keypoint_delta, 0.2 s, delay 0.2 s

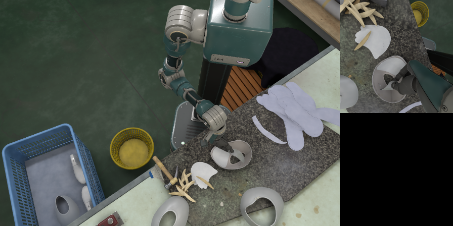R 251 1161 375, 73 53 -42, -46 84 27, 0, tips 15 39 125, 17 52 125, 6 44 66, -10 42 59, -21 40 54. Camera 1978, 0 90 43, 100 0 0

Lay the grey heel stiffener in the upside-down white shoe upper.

R498508501494512504493511505t501509497i501493497m500500500r500500500l500500500
